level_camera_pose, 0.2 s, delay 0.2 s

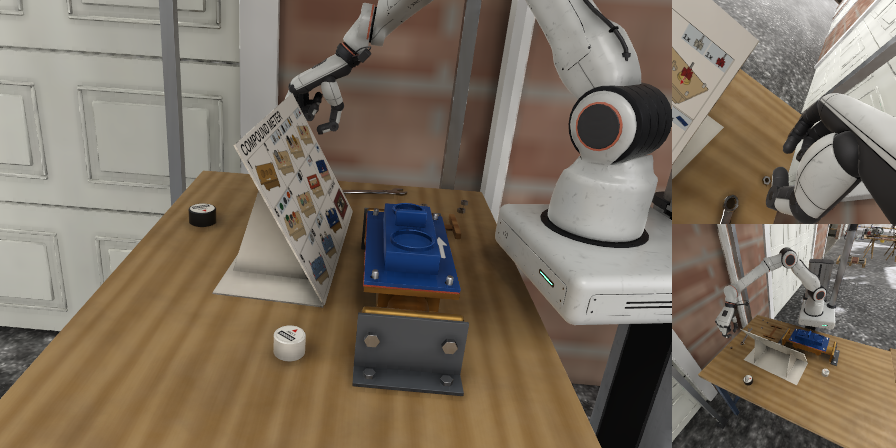R -39 370 1385, 2 100 0, -100 2 5, 12, tips 25 43 155, 25 90 156, 9 62 106, -14 57 94, -30 56 85. Base. Camera 516, 2 40 92, 100 -6 0
R490592596502600500400502505012t500500500i500500500m500500500r500500500l500500500 B500500500

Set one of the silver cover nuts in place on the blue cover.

R486615604501600500402501479012l501500500
